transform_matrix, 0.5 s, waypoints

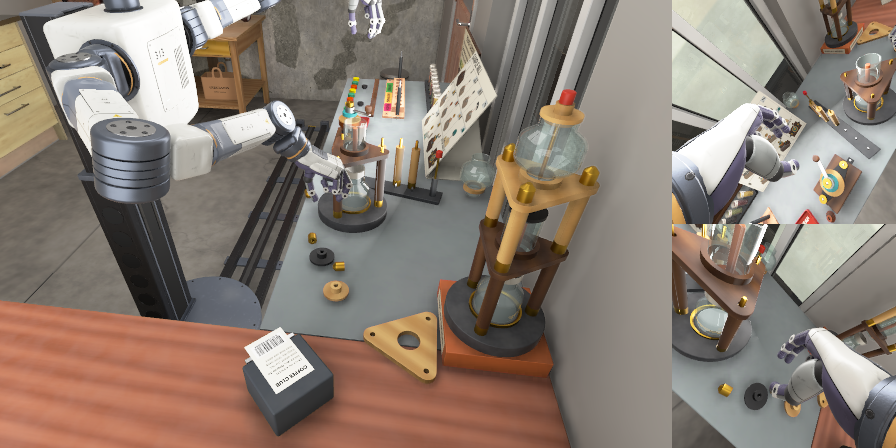R 516 -137 173, 2 1 -100, 97 26 2, 39, tips 15 20 124, 24 74 126, 7 74 126, -10 40 66, -21 39 59. L 549 350 423, -2 0 -100, -88 47 2, 45, tips 15 -17 125, 24 -77 126, 6 -77 125, -10 -40 66, -21 -39 60. Base. Camera 648 -932 710, -11 78 -61, 99 14 0
right matrix: -0.259 0.966 0.020 0.516 0.966 0.259 0.013 -0.137 0.007 0.023 -1.000 0.173; gripper: 0.039; thumb: 0.015 0.020 0.124; index: 0.024 0.074 0.126; middle: 0.007 0.074 0.126; ring: -0.010 0.040 0.066; little: -0.021 0.039 0.059
left matrix: -0.473 -0.881 -0.025 0.549 -0.881 0.473 -0.002 0.350 0.014 0.021 -1.000 0.423; gripper: 0.045; thumb: 0.015 -0.017 0.125; index: 0.024 -0.077 0.126; middle: 0.006 -0.077 0.125; ring: -0.010 -0.040 0.066; little: -0.021 -0.039 0.060
base: 0.000 0.000 0.000

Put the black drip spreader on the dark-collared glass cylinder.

right matrix: -0.261 0.965 0.000 0.507 0.965 0.261 0.006 -0.173 0.006 0.002 -1.000 0.069; middle: 0.007 0.074 0.125; ring: -0.010 0.040 0.065
left matrix: -0.473 -0.881 -0.025 0.549 -0.881 0.473 -0.002 0.350 0.013 0.021 -1.000 0.423; index: 0.024 -0.077 0.125
